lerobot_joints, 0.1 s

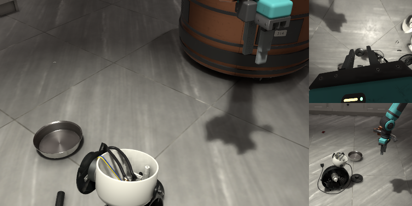R joints -25 38 110 3 30 52, 732 319 418, 2 4 -100, 51 86 5, 37. Camera 1340 536 754, -62 -49 -61, -62 78 0
{"j1.pos": -24.9, "j2.pos": 37.6, "j3.pos": 109.8, "j4.pos": 3.5, "j5.pos": 30.2, "j6.pos": 52.4, "grip.pos": 33}

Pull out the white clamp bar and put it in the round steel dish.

{"j1.pos": -21.9, "j2.pos": 40.4, "j3.pos": 104.7, "j4.pos": 3.8, "j5.pos": 31.3, "j6.pos": 62.2, "grip.pos": 22}
